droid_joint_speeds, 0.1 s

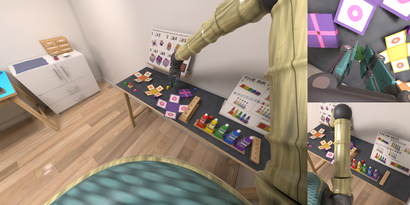R joints 133 -2 23 90 -28 -39 35, 828 7 116, 15 2 -99, -6 100 1, 18. Torso joints 595. Camera 128 16 623, 67 14 -73, 21 -98 0

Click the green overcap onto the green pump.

[0.35, 0.14, -0.19, 0.61, 0.02, 0.33, 0.19, 1.00, 0.000]
